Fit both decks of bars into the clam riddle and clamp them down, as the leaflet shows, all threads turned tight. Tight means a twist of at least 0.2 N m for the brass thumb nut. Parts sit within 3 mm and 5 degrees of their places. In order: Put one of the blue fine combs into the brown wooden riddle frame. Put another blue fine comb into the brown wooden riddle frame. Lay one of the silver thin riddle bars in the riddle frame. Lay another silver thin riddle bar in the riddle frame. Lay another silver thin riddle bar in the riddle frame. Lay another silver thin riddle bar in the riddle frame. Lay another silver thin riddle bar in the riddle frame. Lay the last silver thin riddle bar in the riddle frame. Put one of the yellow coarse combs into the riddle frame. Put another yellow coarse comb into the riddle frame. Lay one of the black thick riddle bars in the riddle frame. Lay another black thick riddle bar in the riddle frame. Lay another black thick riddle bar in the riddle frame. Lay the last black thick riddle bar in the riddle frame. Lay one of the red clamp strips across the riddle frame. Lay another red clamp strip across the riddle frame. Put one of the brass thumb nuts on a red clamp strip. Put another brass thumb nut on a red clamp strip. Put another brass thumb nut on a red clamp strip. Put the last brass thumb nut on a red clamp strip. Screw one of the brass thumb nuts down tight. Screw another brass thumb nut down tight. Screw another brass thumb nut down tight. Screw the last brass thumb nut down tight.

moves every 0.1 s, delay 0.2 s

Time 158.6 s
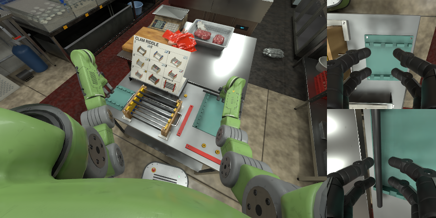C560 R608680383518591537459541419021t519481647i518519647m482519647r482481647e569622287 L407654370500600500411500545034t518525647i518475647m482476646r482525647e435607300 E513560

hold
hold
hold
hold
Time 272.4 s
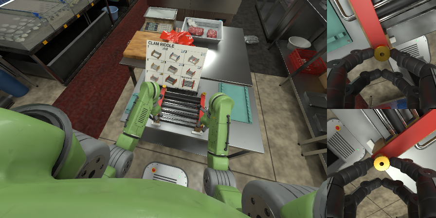C560 R559669319500600500570500572022t518481647i518520647m482507643r482493643e551633248 L484669335500600500586500448022t518520647i518481647m482493643r482508643e456618265 E513560

R503500507501446500500t500495500i500504500m500508501r500492501 L508500498500445500500t500505500i500495500m500493501r500508501
R501499507501446500500i500504499m500511502r500489502 L508500500500444500500m500489502r500511502
R499499508500445500500t500498500i500501500m500511503r500489503 L508499501500444500500t500501500i500498500m500489503r500511503
R498499507500445500500r500492502 L508499503500445500500m500492503
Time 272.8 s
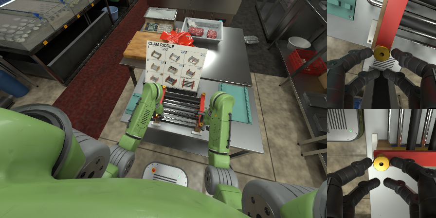C560 R561669322500600500510500600029t518477647i518523647m482512644r482488644e551630249 L487669335500600500599500514030t518523647i518477647m482488644r482512644e457622265 E513560

R496499506501445500500i500499500m500505502 L506500505500445500500i500501500m500495502r500504502
R494499506501445500500 L505500506500444500500r500503501
R493499505500446500500 L503499506500444500500m500498500
R492499503500446500500m500501500r500499501 L502499507500445500500
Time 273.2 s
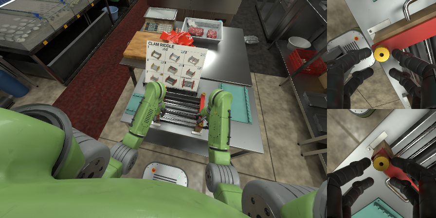C560 R559669326500600500426500567030t518476647i518523647m482522647r482478646e551626252 L490669337500600500547500589030t518523647i518477647m482478647r482522647e459627270 E513560

R492499501500445500500e499497500 L500499508500445500500e503504509
R492499500500445500500e499501501 L498499508500445500500e502500507
R491499498500445500500e499502501 L496499507500444500500e501500506
R491499496500446500500 L495499506500444500500e501502505
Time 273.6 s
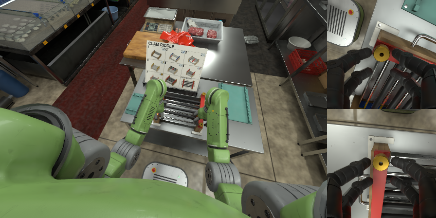C560 R556669327500600500400500491030t518476647i518523647m482523647r482477647e551624252 L490669341500600500466500594030t518523647i518477647m482477647r482523647e460628273 E513560

R493500494500446500500e499497497 L494499504500445500500e500501504
R494500493500445500500e499501498 L493500503500445500500e499500502
R495500492500445500500e499504498 L491500502500444500500e498500500
R496499492501445500500 L491499501500444500500e498500499
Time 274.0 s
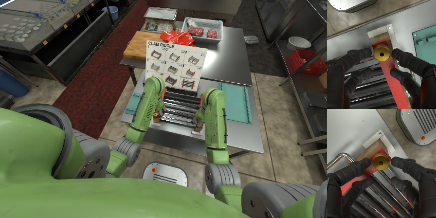C560 R553669325500600499439500421030t518476647i518523647m482523647r482477647e550624250 L488669343500600500407500537030t518523647i518477647m482477647r482523647e460629275 E513560

R498499491500445501500e500498494 L492499498500445500500e498500497
R500499490500446500500e500501498 L492500496500445500500e497500496
R502500490500445500500e500504497 L492500495500444500500e497501495
R503500491500445500500e500504497 L493499494500444500500e497501494
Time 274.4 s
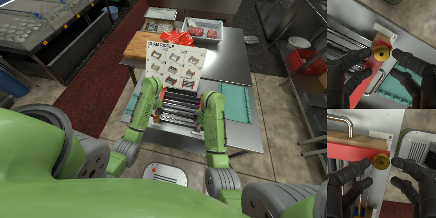C560 R552669322500600500516500401030t518476647i518523647m482523647r482477647e550624247 L484669343500600500410500456030t518523647i518477647m482477647r482523647e459629274 E513560

R505499493500445500500e500504498 L495499492500445500500e497500493
R506499493500447500500e500503499 L496499492500446500500e498498493
R506500495500454500500 L498500493500454500500e498500494
R505500497500465500500 L499500494500465500500
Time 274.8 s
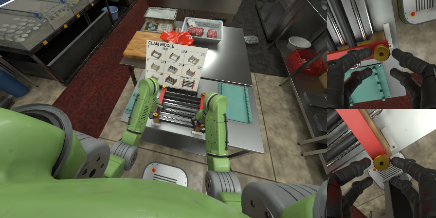C560 R553668319500600500578500437030t518476647i518523647m482523647r482477647e550625245 L482668341500600500462500407030t518523647i518477647m482477647r482523647e458629272 E513560

R503500498500480500500 L500499496500480500500
hold
Re499474493 L500500499500499500500
hold
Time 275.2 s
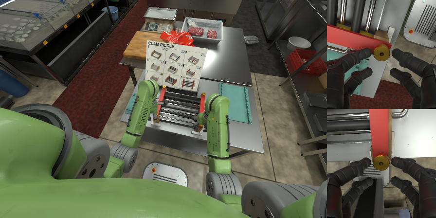C560 R555669318500600500597500476030t518476647i518523647m482523647r482477647e550625244 L482669339500600500505500400030t518523647i518477647m482477647r482523647e458630270 E513560

hold
Rt500504500i500497500m500497500r500504500 Lt500497500i500503500m500503500r500497500
Rt500506500i500495500m500495500r500506500 Lt500494500i500506500m500505500r500495500
Rt500506500i500495500m500495500r500506500 Lm500505500r500495500
Rt500506500i500495500m500495500r500505500 Lt500494500i500506500m500505500r500495500
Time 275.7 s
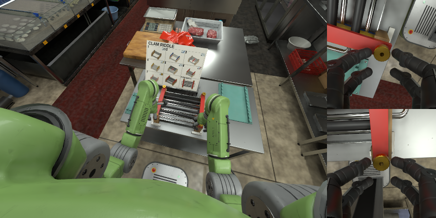C560 R555669318500600500597500475029t518477647i518522647m482522647r482478647e550625244 L482669339500600500505500400029t518522647i518478647m482478647r482522647e458630270 E513560

Rt500505498i500493498m500494498r500507498 Lt500495498i500508497m500506498r500493498
Rt500515494i500479491m500481492r500519491 Lt500485493i500522490m500519491r500481491
R500500499500502500500t500522489i500469484m500473486r500527485 L499500500500502500500t500477489i500532483m500528485r500472485
R498499500500514500500t500519491i500473487m500482491r500518490 L500499501500514500500t500480491i500529486m500520490r500480490
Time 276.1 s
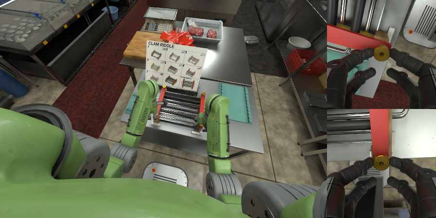C560 R555669318500600500597500475020t518482647i518519647m482514646r482487646e550625244 L482669339500600500505500400020t518518647i518482647m482486645r482514646e458630270 E513560

R496499501501528500500t501516493i500477490m500489495r500511495 L500499503500528500500i500527487m500513494r500487494
R494499502501542500500i500478491m500491496r500509496 L501499506500541500500t500482491m500512494r500488494
R494499504500551500500t500515494i500479491 L503499506501550500500t500483492i500525488m500511494r500489494
R494499506500555500500t500514494m500492496r500508496 L504499506501555500500t500483493i500525489m500511495r500490495
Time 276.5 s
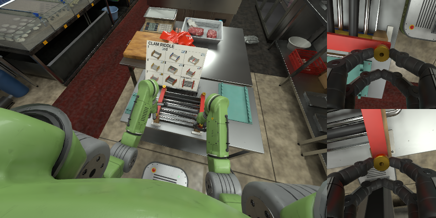C560 R554669318500600500590500455018t518483646i518518646m482506642r482495642e550626244 L482669340500600500484500401018t518517646i518483646m482494642r482505642e458629270 E513560

R496499507500556500500i500480491e500501508 L506499505500556500500e501496503
R497499507500556500500e500499508 L507499504500555500500r500489495
R499499507500557500500i500480492m500493497 L508499502500556500500
R501499507501556500500 L508499500501556500500
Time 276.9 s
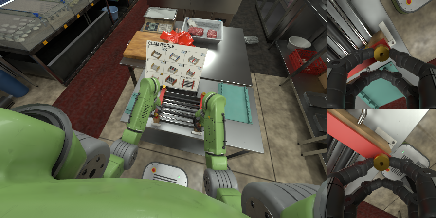C560 R552669321500600500520500402019t518483646i518518646m482506642r482495642e550629248 L484669343500600500413500451018t518517646i518483646m482494642r482505642e459626273 E513560

R503499507501555500500 L508499499501555500500t500484493i500523489m500510495r500490495
R504499506500556500500 L508499497500555500500
R506499505500556500500 L507499495500555500500i500523490m500509495r500491495
R507499504500556500500 L506499493500555499500
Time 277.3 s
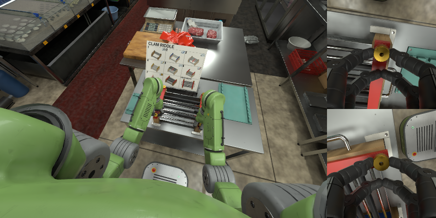C560 R552670325500600500450500414019t518483646i518518646m482507643r482495642e550632251 L487670343500600500402500521018t518517646i518483646m482494642r482505642e459623273 E513560

R507499502500556500500 L505498492500555500500
R508499500500556500500 L504499491500555500500
R508499498500555500500m500492496 L502499491500555500500
R507499496500556500500 L500498490500556500500
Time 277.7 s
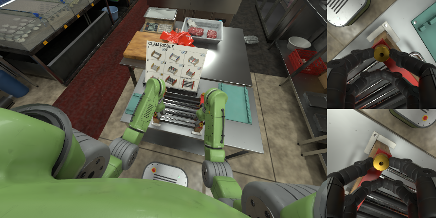C560 R556670327500600500400500491019t518483647i518517646m482507643r482495642e551635255 L490670341500600500459500591018t518517646i518483646m482494642r482506642e459619271 E513560

R507499495500556500500 L498499490500555500500
R506498493500556500500 L497499491500555500500e497500493
R504498492500556500500 L495498492500555500500e497504494
R503499491500556500500 L493498493500556500500e497502494
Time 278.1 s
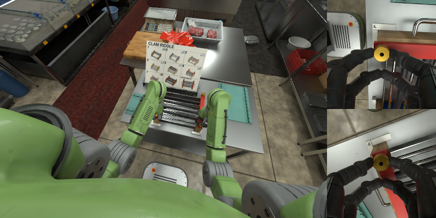C560 R559670326500600500420500561019t518483646i518517646m482507642r482495642e551635254 L490670337500600500531500595018t518517646i518483646m482494642r482506642e458617268 E513560

R501499491500555500500 L492499494500555500500e497501495
R499499491500556500500 L492499496500555500500e498501496
R498498490500556500500 L491499497500556500500
R496498491500556500500 L491499499500556500500e498499498
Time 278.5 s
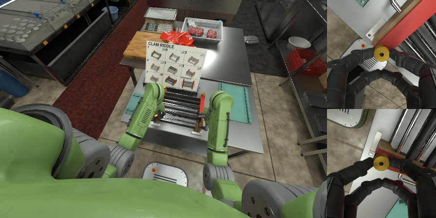C560 R560670322500600500502500600019t518483646i518517646m482507642r482495642e551635250 L487670335500600500595500532018t518517646i518483646m482494642r482506642e456618265 E513560

R495499492500555500500 L491498501500554500500e499499499
R495499494500547500500 L493498502500546500500e500500501
R495499496500536500500 L495499502501535500500e500501501
R497498497501520500500 L497499501501520500500e500501501
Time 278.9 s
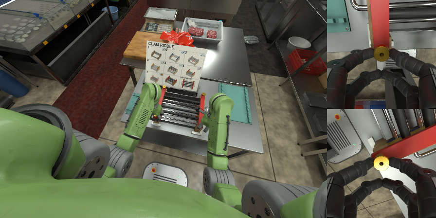C560 R559670319500600500575500567019t518483646i518518646m482507642r482495642e551635247 L484670335500600499589500453019t518517646i518483646m482494642r482506642e456618264 E513560

Re499494498 L499498500500507500500
L499498499
Re500493500
hold
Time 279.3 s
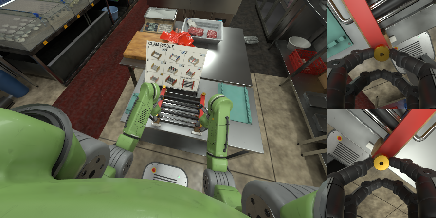C560 R558670318500600500589500546019t518483646i518518646m482507642r482495642e551635246 L483670336500600500574500433019t518517646i518483646m482494642r482506642e456617264 E513560

hold
Rt500511496i501485494m500494497r500506497 Lt500487495i500518493m500508497r500492497
R500499499500497500500t500504499i500495498m500498499r500502499 L500499499501497500500t500496499i500506498m500503499r500497499
R501499500500487500500t500499500i500501500m500501500r500499500 L501499498501487500500t500501500i500499500m500499500r500501500
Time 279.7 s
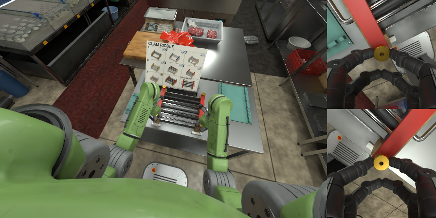C560 R558670318500600500589500546019t518483646i518518646m482507642r482495642e551634246 L483670336500600500574500433018t518517646i518483646m482494642r482506642e456618264 E513560

R503499501500476501500t500499500i500501500m500501500r500499500 L503499497500476500500t500501500i500499500
R504499504500462501500t500498500i500501500m500502500r500498500 L505499496500462500500t500501500i500498500m500498500r500502500
R504499506500450500500t500498500i500502500m500502500r500498500 L507499497500451500500t500502500i500498500m500498500r500502500
R504500507500445500500t500495500i500504500m500507501r500493501 L508500498500447500500t500504500i500496500m500493501r500507501
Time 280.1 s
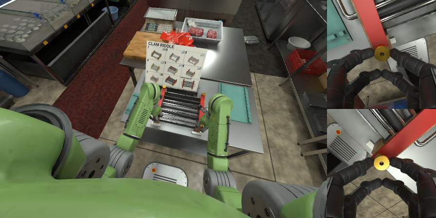C560 R559669319500600500578500562022t519481647i518520647m482508643r482493642e551633247 L484669335500600500585500448022t518519647i518481647m482493642r482507642e456619265 E513560

R503500507500445500500m500510503r500489503 L508500500500446500500t500504500i500496500m500490503r500511503
R500499507501445500500t500498500i500501500m500510503r500489503 L508500501500446500500t500502499i500498500m500490503r500511503
R498499507501444500500m500507503r500491503 L508499502500446499500t500500499m500492503r500508503
R497499507500444500500m500505501 L506499504500446500500t500499500m500495502r500505502
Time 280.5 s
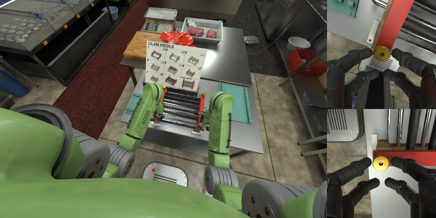C560 R561670322500600499511501599031t519477647i518523647m482514644r482487644e551630249 L487669335499600500597501522030t518523647i518477647m482486644r482513644e457623266 E513560

R495499506500444500500r500497501 L505499506500446500500m500497501r500503501
R494499505501445500500r500498500 L504500507500446500500m500498500
R493499504501444500500 L502500507500445500500
R491499502500444500500r500499500 L500499507500445500500m500499500
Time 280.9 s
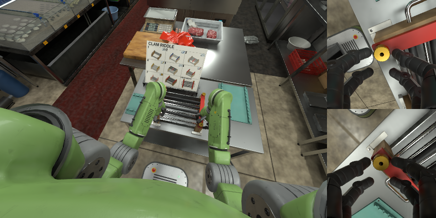C560 R559669325500600499433500574031t519476647i518523647m482522646r482479646e551626252 L490669337500600500551500586031t518523647i518477647m482479647r482522647e459626270 E513560

R491500500500444500500e499496501 L499499507500446500500e503504508
R491500499500445500500e499501500 L497499507500446500500e501501506
R491499497500444500500 L495499506500445500500e501500505
R492499495500444500500e499496498 L494499505500445500500e500500504
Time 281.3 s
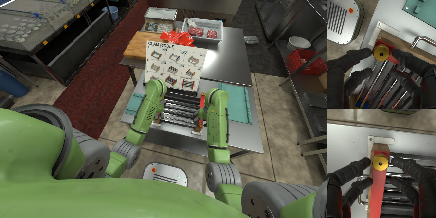C560 R556669327500600500400500500031t519476647i518523647m482523646r482477646e551623252 L490669340500600500472500596030t518523647i518477647m482477646r482522647e460629273 E513560

R493500493500444500500e499500498 L493500504500446500500e499500502
R494499492501445500500e499503498 L492500503501446500500e499501501
R496499492501444500500e499503496 L492499501501446500500e498500500
R498500491500444500500e500503497 L492499499500446500500e498500498
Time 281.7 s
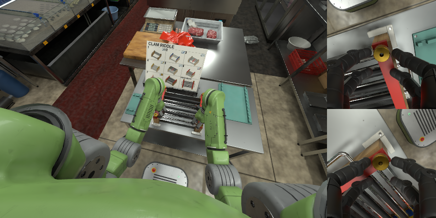C560 R552670325500600499442499419031t519476647i518523647m482523646r482477646e550623249 L488670343500600500406500535030t518523647i518477647m482477646r482522647e460630275 E513560

R500499490500445500500 L492499497500446500500e498501498
R501499490500445500500e500497494 L492500495500446500500e497500496
R503499491500444500500e500501497 L492500494500445500500e497499494
R505500492500444500500e500504498 L494499493500446500500e497499494
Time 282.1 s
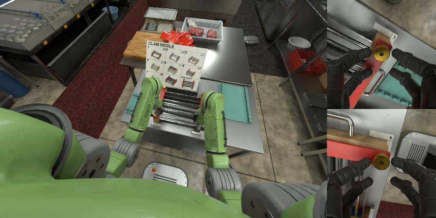C560 R552669322500600500511500401031t519476647i518523647m482523646r482477646e550623247 L485669343500600500406500465030t518523647i518477647m482477646r482522647e459630274 E513560

R506500493500446500500e500504498 L496499492500447500500e497500494
R506500494500453500500e500503498 L497499493500454500500e498500494
R505500496500464500500 L498500494500465500500e498500496
R502500498500480500500 L499500496500480500500e499500498
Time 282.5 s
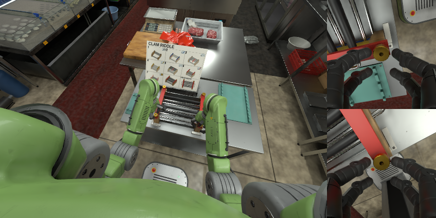C560 R554669319500600500581500441031t519476647i518523647m482523646r482477646e550625244 L482669341500600500461500408030t518523647i518477647m482477646r482522647e458630271 E513560

R501500499500493500500
hold
R500499499
Rt500504499i500497499m500498500r500502500 Lt500497500i500503500m500502500r500497500
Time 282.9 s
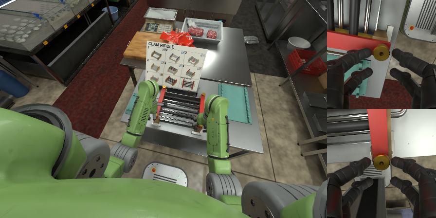C560 R555670318500600500596500472031t519476647i518523647m482523646r482477646e550625243 L482670339500600500494500400030t518523647i518477647m482477646r482522647e458630270 E513560

R499499499t500509499i500491499m500492500r500508500 Lt500491500i500509500m500508500r500491500
Rt500503499i500496499m500497499r500503499 Lt500497499i500504499m500503499r500496499
Rt500510497i500485495m500485495r500515495 Lt500489496i500516494m500515495r500485494
Rt500519492i500472487m500474488r500526488 Lt500480491i500529486m500526487r500474487
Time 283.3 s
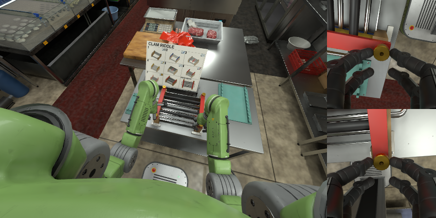C560 R555670318500600500596500472022t519482646i518519646m482519646r482481646e550625243 L482670339500600500493500400022t518519647i518480647m482481646r482518647e458630270 E513560

Rt500525488i500464480m500468482r500532482 Lt500474487i500537479m500532482r500468481
R499499499500502500500m500479487r500522487 L500499500500502500500i500536480m500522487r500478487
R498499500500514500500t500526487i500462479m500478487r500523487 L500499501500513500500t500473487i500537480m500523487r500477487
R496499501501527500500 L501498503500527500500
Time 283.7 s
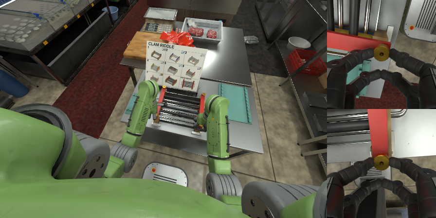C560 R555670318500600500596500471018t518484646i518517646m482505641r482495641e550625243 L482670339500600500492500400018t518517646i518483646m482494641r482504641e458630270 E513560

R495499502501540500500 L502498505500540500500t500474487
R494499504500550500500 L504498506501549499500
R495499506500553500500 L505499506500552499500
R496499506500554500500 L506499505500553500500
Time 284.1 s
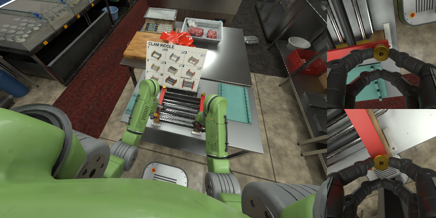C560 R553670319500600500565500424017t518484646i518517646m482505641r482495641e550627245 L483670342500600500441500419018t518517646i518482646m482494642r482504642e458628271 E513560

R498499507500554500500 L508498503500553500500
R499499507500554500500e500500509 L508498501500553500500e502496503
R501499507500554500500e500498508 L508498499501553499500
R502499507501554500500 L508498498500553499500
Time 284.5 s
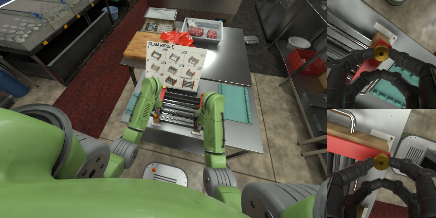C560 R552670323500600500490500400017t518484646i518517646m482505641r482495642e550630249 L485670343500600500401500486018t518516646i518482646m482494642r482504642e459625273 E513560

R504499506501555500500 L508498496500553500500
R505499505500554500500 L508498495500553500500
R506499503500554500500 L506498493500553500500
R507499502500554500500 L505498492500553500500
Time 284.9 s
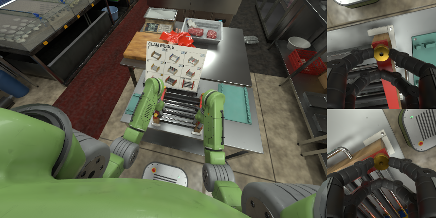C560 R553671326500600500427500431017t518484646i518517646m482505641r482495642e550632252 L488671343500600500415500553018t518517646i518483646m482494642r482504642e460623273 E513560

R508499500500554500500 L503498491500553500500
R508498499500554500500 L502498490500553500500
R507499497500554500500 L500498490500553500500e497488493
R507499496500552500500 L498498491500551500500
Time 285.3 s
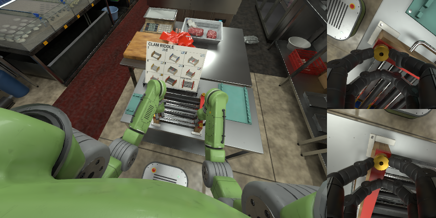C560 R556671327500600500400500506017t518483646i518517646m482505641r482495642e551635254 L490671340500600500479500598018t518517646i518482646m482494642r482504642e459620271 E513560

R505499495500545500500 L497498492500544500500e498498495
R503498495500535500500 L497498494500534500500
R501498497500520500500 L498498496500519500500
R500499498
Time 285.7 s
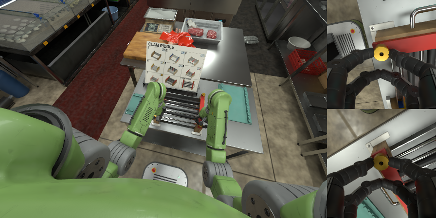C560 R559670325500600500429500570017t518483646i518517646m482505641r482495642e551636254 L490670337500600500548500588018t518517646i518483646m482494642r482504642e458617268 E513560

L499498499501501500500
hold
hold
R500499498500507500500 L499498498500508500500
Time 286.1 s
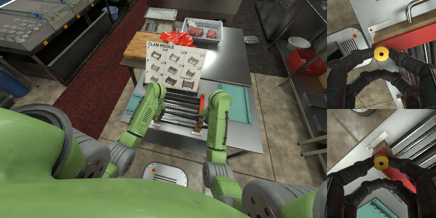C560 R560670325500600500437500578017t518483646i518517646m482505641r482495642e552636253 L490670336500600500557500582018t518517646i518482646m482494642r482504642e457617267 E513560

R501499497500515500500 L498498497500515500500
R501498497500518500500 L497498497500518500500i500538479e499503499
R500498497500518500500 L497498497500519500500
R500499496500518500500 L497498497501518500500
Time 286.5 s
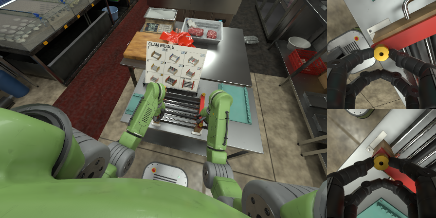C560 R560670325500600500449500586017t518483646i518517646m482505641r482495642e552636253 L490670336500600500568500573018t518517646i518482646m482494642r482504642e457616266 E513560

R500499496500518500500 L497498497501518500500
R500499496500518500500 L497498498500519500500
R500499496500518500500 L496498498500519500500e500501500
R500499496500518500500 L496498498501518500500e499502499
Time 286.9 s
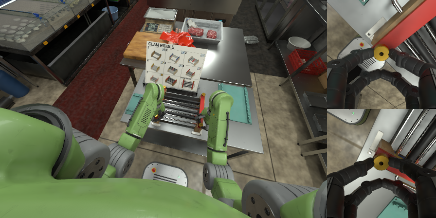C560 R560670323500600500473500596017t518483646i518517646m482505641r482495642e551636252 L489670335500600500586500552018t519517646i518482646m482494642r482504642e457617265 E513560

R499498496500518500500 L497499498501518501500e499500499
R499498496500518500500 L496499498501519501500
R499499497500517500500 L496498499500518500500
R499499497500513500500 L497498499500514500500e500501501
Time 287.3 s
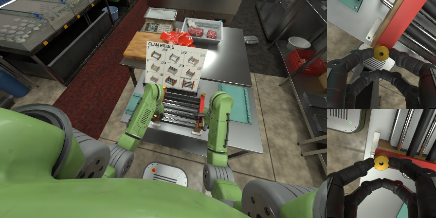C560 R561670322500600500503500600018t518483646i518517646m482505641r482495642e551636251 L487671334500600500597500523019t519517646i518482646m482494642r482504642e456617264 E513560

R499499498500509500500 L498499500501509500500
R499499498500507500500 L498498501501507500500
R500499498500506500500 L498498501500506500500
R500499498500506500500 L499499501500506500500
